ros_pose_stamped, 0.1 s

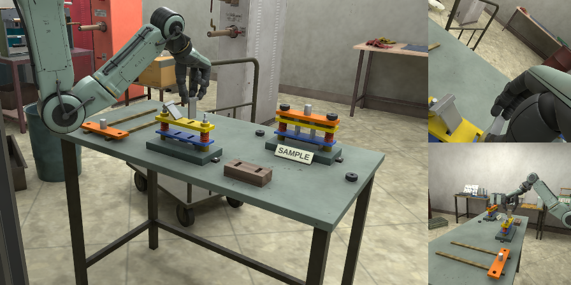R 451 186 194, 5 5 -100, 73 68 7, 32, tips 20 30 148, 30 77 149, 8 85 150, -14 51 67. Base. Camera 218 -998 507, 24 90 -36, 97 -24 4
pose: {position: {x: 0.4506, y: 0.1861, z: 0.1936}, orientation: {x: 0.396, y: 0.917, z: 0.032, w: 0.011}}
gripper: {position: 0.0316}
thumb: {thumb_x: 0.0195, thumb_y: 0.0303, thumb_z: 0.1482}
index: {index_x: 0.0303, index_y: 0.0774, index_z: 0.1487}
middle: {middle_x: 0.0076, middle_y: 0.0847, middle_z: 0.1505}
ring: {ring_x: -0.0135, ring_y: 0.0514, ring_z: 0.0673}
base: {forward: 0.0000, left: 0.0000, turn_left: 0.000}

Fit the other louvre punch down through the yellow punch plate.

pose: {position: {x: 0.4507, y: 0.1862, z: 0.1860}, orientation: {x: 0.363, y: 0.931, z: 0.044, w: 0.001}}
gripper: {position: 0.0170}
thumb: {thumb_x: 0.0181, thumb_y: 0.0445, thumb_z: 0.1445}
index: {index_x: 0.0302, index_y: 0.0761, index_z: 0.1487}
middle: {middle_x: 0.0076, middle_y: 0.0720, middle_z: 0.1459}
ring: {ring_x: -0.0135, ring_y: 0.0514, ring_z: 0.0672}
base: {forward: 0.0001, left: 0.0000, turn_left: 0.000}
